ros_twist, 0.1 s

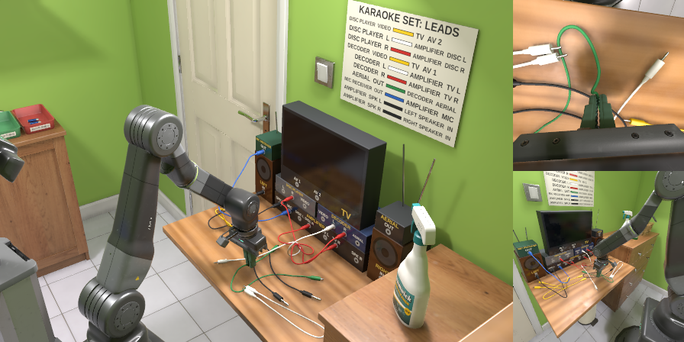R 496 -61 829, 13 -1 -99, 5 100 0, 3. Base. Camera -393 -850 1822, 66 57 -49, 65 -76 -1

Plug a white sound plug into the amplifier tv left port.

twist: {linear: {x: -0.055, y: -0.043, z: 0.038}, angular: {x: 0.05, y: -0.11, z: 0.70}}
gripper: {position: 0.000}
cmd_vel: {linear: {x: 0.000, y: 0.000}, angular: {z: 0.00}}
